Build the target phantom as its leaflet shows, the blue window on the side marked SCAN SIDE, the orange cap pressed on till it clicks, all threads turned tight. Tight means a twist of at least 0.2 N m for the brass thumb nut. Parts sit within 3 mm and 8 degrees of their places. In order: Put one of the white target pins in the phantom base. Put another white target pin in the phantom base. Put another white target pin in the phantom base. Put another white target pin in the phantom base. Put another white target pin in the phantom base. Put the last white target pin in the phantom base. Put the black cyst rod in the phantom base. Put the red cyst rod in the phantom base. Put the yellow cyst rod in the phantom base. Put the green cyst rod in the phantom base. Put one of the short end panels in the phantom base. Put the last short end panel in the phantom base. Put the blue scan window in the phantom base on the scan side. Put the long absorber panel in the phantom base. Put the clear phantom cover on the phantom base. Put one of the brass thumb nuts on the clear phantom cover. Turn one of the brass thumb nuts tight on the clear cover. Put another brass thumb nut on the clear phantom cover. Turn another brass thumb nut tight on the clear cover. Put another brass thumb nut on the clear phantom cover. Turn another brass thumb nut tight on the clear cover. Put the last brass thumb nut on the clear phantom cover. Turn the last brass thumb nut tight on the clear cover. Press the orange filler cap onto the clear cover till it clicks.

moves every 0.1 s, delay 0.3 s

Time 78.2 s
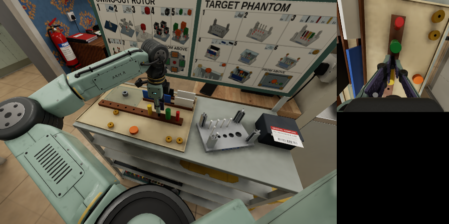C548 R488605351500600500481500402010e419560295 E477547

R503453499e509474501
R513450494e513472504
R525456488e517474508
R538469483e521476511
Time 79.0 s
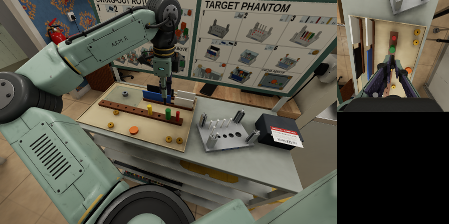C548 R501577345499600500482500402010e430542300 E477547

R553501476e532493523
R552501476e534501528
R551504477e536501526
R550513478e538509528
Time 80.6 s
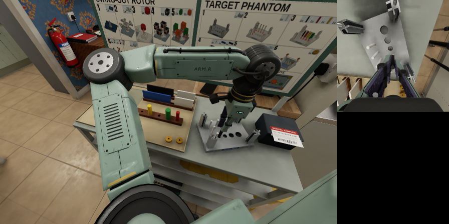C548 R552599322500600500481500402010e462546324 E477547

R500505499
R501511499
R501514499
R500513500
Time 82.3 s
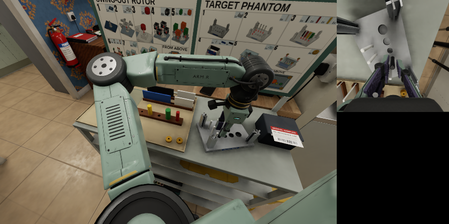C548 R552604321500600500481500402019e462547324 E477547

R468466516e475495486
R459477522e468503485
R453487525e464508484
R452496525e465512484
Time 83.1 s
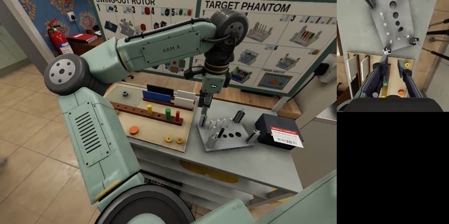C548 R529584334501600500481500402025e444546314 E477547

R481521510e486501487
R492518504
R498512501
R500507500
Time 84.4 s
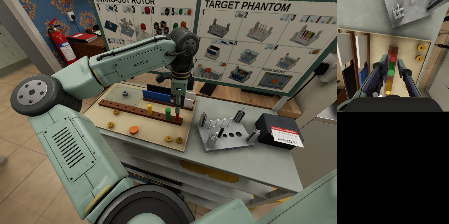C548 R509597344500600500481500402025e430553306 E477547

R500512500e498503499
R500504500
hold
R500499500500500500483
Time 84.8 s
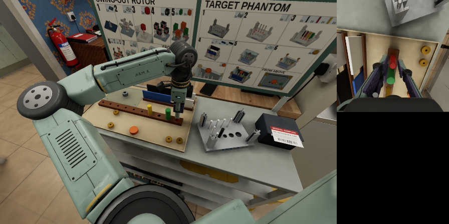C548 R509605344500600500481500402025e429557306 E477547

R500500500
hold
hold
hold
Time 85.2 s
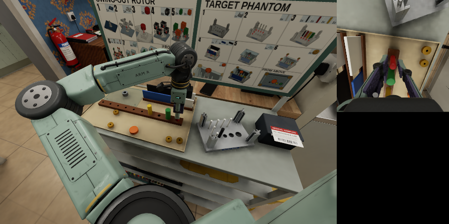C548 R509605344500600500482500402021e429556306 E477547

hold
hold
hold
R500491500
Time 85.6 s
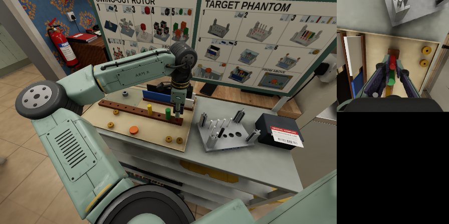C548 R509605344500600500481500402014e429556306 E477547

R500479500
R502463499
R506452498e510474499
R514450494e516470502
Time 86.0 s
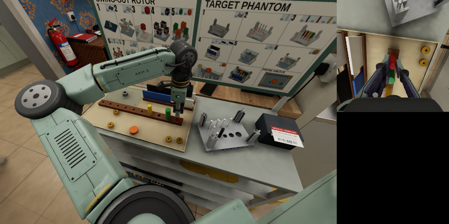C548 R509601344500600500482500402014e429555306 E477547

R524452490e522471506
R534463485e527474509
R543473481e532476512
R549484479e535479514
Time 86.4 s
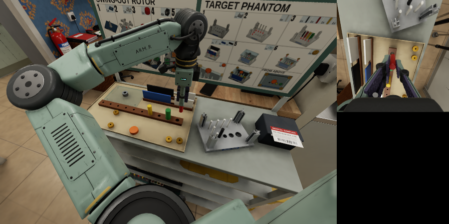C548 R515580342500600500482500402014e436544307 E477547

R551493478e537492520
R552501478e539502524
R550508479
R546520480e536509521
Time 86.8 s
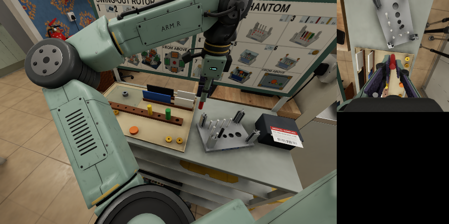C548 R535572333499600500482500402014e451536313 E477547

R538531483e531520523
R527544488e519524519
R515548494
R505540497
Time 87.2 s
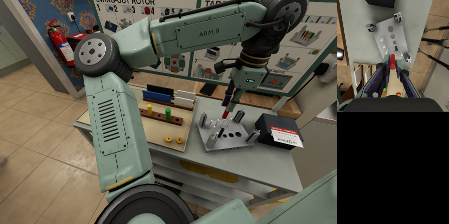C548 R554580324499600500481499402014e467539323 E477547

R501529499
R499516501
R500509500
R500505500
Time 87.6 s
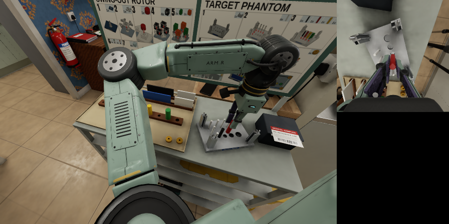C548 R559596322500600500481499402014e469546326 E477547

hold
hold
R500500500
hold
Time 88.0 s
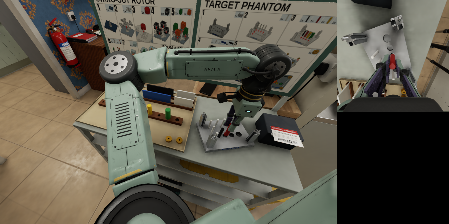C548 R558600322500600500481500402014e469549327 E477547

hold
R499505500
R499511500e498502500
R500514500
R500513500
R500508500
R500503500
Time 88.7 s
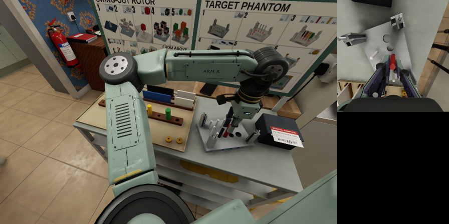C548 R558603322500600500482500402014e468549327 E477547

R500502500
hold
R500502500500500500510
R500502500500500500508
hold
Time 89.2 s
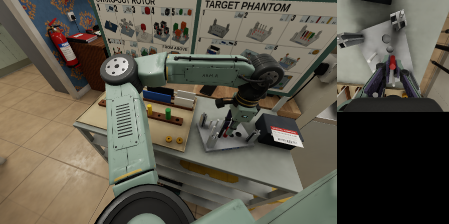C548 R558605322500600500481500402014e468551328 E477547

hold
R500498500
R500491500
R499481500
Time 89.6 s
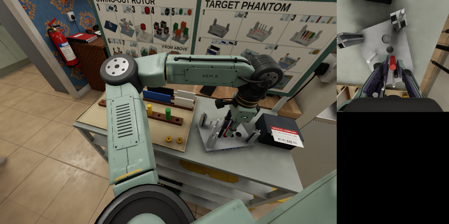C548 R558605322500600500481500402022e468551328 E477547

R492468503e493486493
R482459507500500500507e485483489
R469462513
R459473516
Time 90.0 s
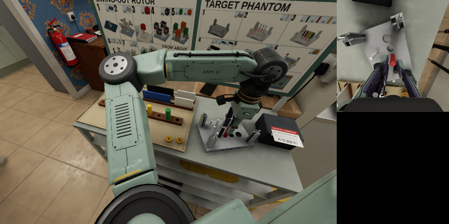C548 R557598323500600500481500402022e467548326 E477547

R451483519
R449490520e459508482
R448495520e461509480
R448498520e462509478
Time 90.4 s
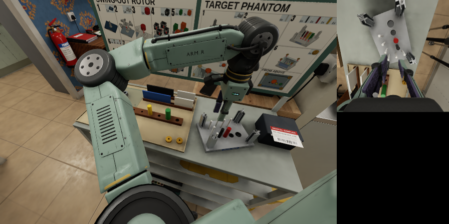C548 R541585329501600500481500402029e454546320 E477547

R447500521e462500471
R449501521e467498471
R448501521e470496469
R449503520e474496470
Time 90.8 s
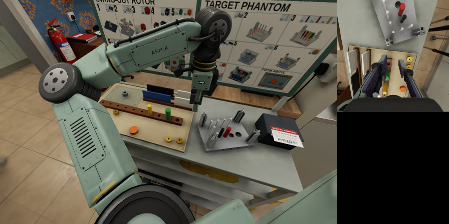C548 R519584338501600500481500402029e437549310 E477547

R447505520e476502473
R448507520e479508478
R451512520e482501476
R455517518e485500478
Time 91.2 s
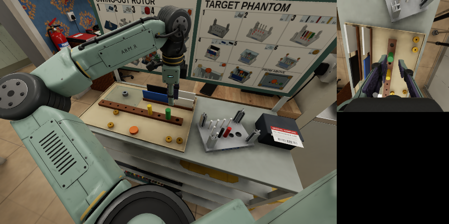C548 R497585347501600500481500402029e425549298 E477547

R470518511
R485518506
R495514503
R499509501
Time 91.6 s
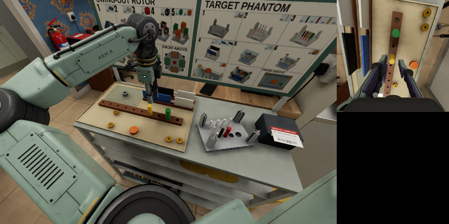C548 R480590354501600499482499402029e419550291 E477547

R500505500
R500503500
hold
hold
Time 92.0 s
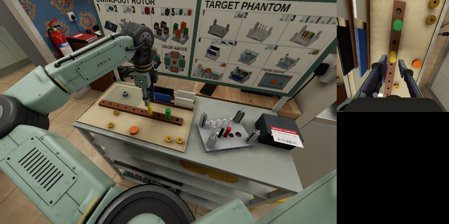C548 R477596355500600500481500402029e417554290 E477547

hold
R501509500
R500518500
R500522500e497508499
R500519500
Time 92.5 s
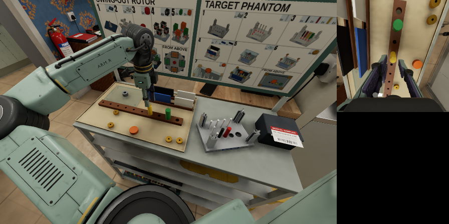C548 R477596355500600500481500402029e417554290 E477547

R500512499
hold
R500500500
R500499500501500500481
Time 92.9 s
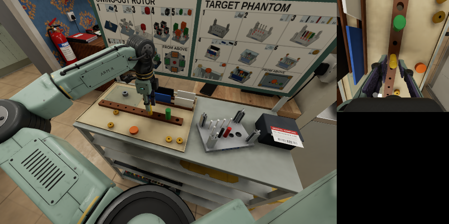C548 R477604355500600500481500402029e416557290 E477547

hold
R500500500
hold
hold
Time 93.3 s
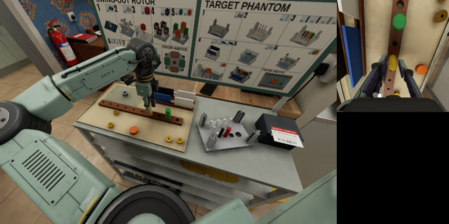C548 R477605354500600500482500402025e416558289 E477547

hold
hold
hold
R500491500
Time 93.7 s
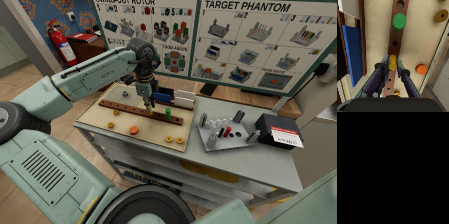C548 R477605355500600501482501402018e416558290 E477547

R500479500
R502464500e507480501
R506453498e510474502
R518452494e514473506
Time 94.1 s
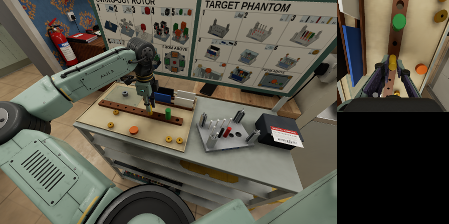C548 R477602354500600501481501402018e416556289 E477547

R531461489e517476510
R542475485e520479514
R550486482e521482516
R553494482e522485518
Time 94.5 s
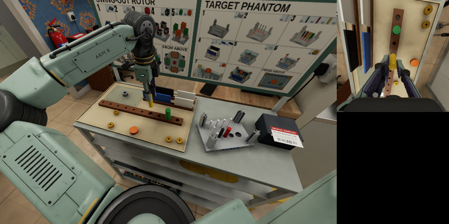C548 R482584353500600501482501402018e422546292 E477547

R555498481e525486520
R554501481e527496526
R553501482e529503530
R554501482e532498527
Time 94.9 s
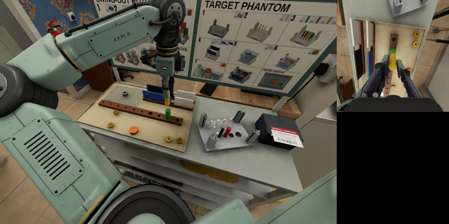C548 R504578345499600501481501402018e432538299 E477547

R554500481e536499528
R554500481e539503529
R553500482e542501525
R554500481e547505526
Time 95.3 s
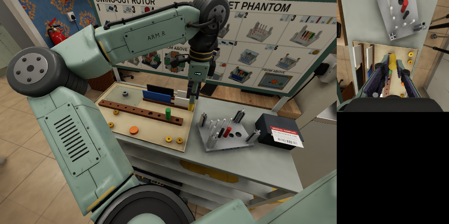C548 R527578337499600501482500402018e446538311 E477547

R554501480
R549508483
R543517486
R528532491
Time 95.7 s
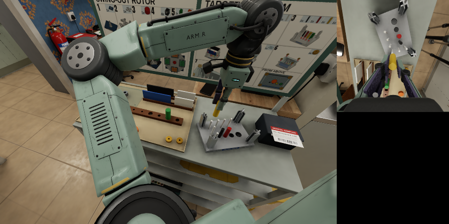C548 R550578329500600500481500402018e465539322 E477547

R512542496e506516509
R502538499e498515506
R500527500e497511504
R499517500e497507502
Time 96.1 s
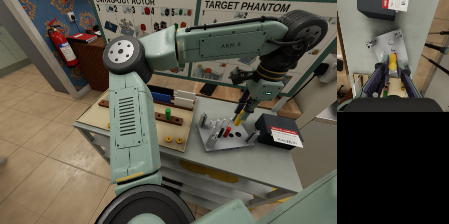C548 R565588323499600500481500402018e476542326 E477547

R499510500
R499505501
R500502501
hold
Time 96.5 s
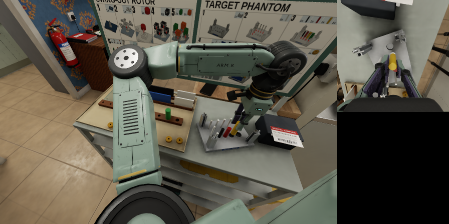C548 R565599323500600500482500402018e475545327 E477547

hold
hold
R500505500
R500511500
R500514500
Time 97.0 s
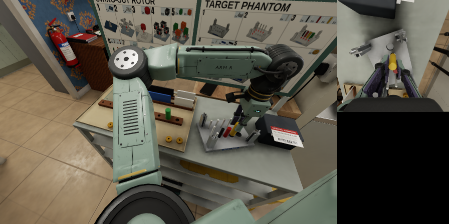C548 R565599323500600500482500402018e475546327 E477547

R500513500
R500508500
hold
hold
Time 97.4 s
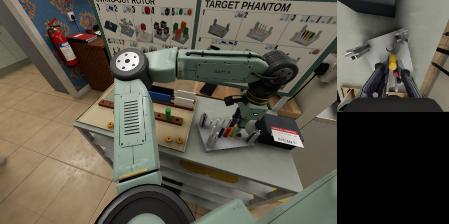C548 R565605323500600500481500402018e475548328 E477547

R500502500499501500510
R500502500499501500508
R500502500500500500500
hold
R499494500
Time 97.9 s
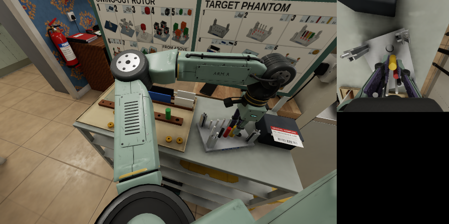C548 R565605323500600500481500402021e475549329 E477547

R499485500e499491497
R495473502e496486494
R489460504e491483491
R479455508e482485489
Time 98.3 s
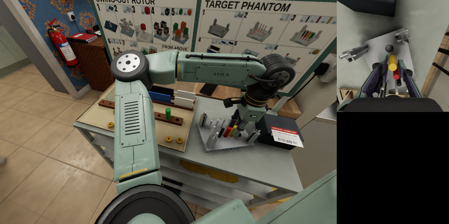C548 R565604323500600500481500402026e475547328 E477547

R468460511e473488487
R459468515500500500507
R452477517
R448486519
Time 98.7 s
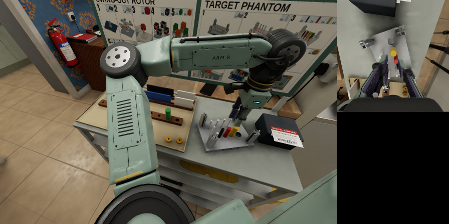C548 R559588326501600500481500402026e467541324 E477547

R446493520499500501500e460508483
R446498520
R447502519
R447506519e463508476
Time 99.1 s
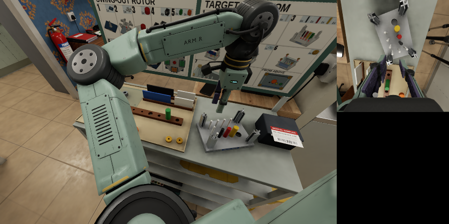C548 R538579333501600501481501402033e450543317 E477547

R447510519e465501471
R451517518e468507474
R457527516e473509477
R469531511e480504480
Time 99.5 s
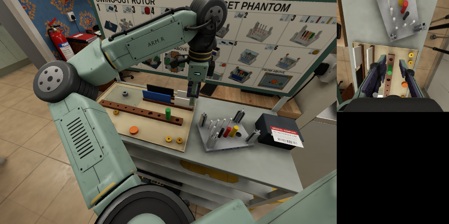C548 R516580341501600500481500402033e434547307 E477547

R483526506e488504488
R494519502e494506496
R499513501
R500507500
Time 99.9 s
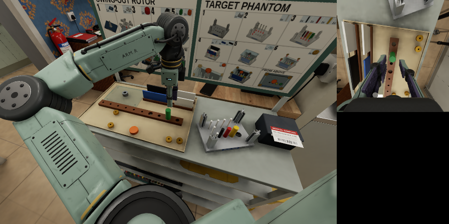C548 R500589347501600499481500402033e426550300 E477547

R500503499
R500501500
hold
hold
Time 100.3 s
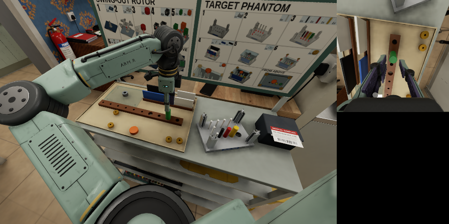C548 R499596348500600500481500402033e425552299 E477547

hold
R500509500
R500518500
R500523500
R500520500
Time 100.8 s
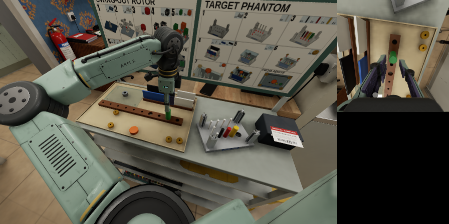C548 R499596348500600500481500402033e424553300 E477547

R500512500e498503499
hold
hold
R500500500500500500480
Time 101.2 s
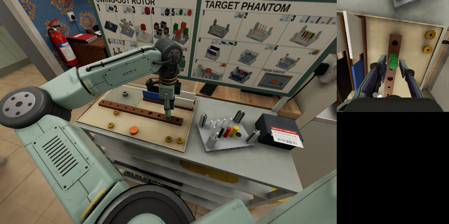C548 R499605348500600500481500402033e423557300 E477547

hold
hold
hold
hold
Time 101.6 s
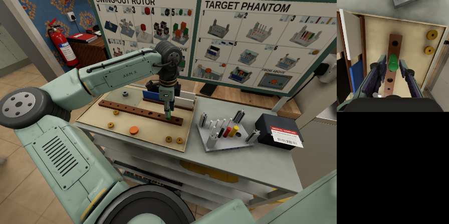C548 R499605348500600500481500402031e423557300 E477547

hold
hold
hold
hold
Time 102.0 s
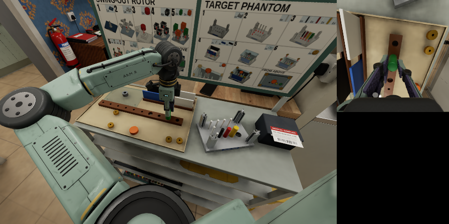C548 R499605348500600500481500402022e423557300 E477547

hold
R500491500
R500479499
R503464499
R507453498e511475501
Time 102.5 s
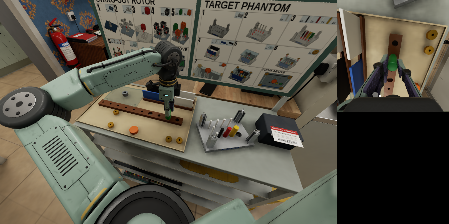C548 R499605348500600500481500402022e423557300 E477547

R516451495e517470504
R527454491e522471508
R539467488e528475514
R547481486e531479517
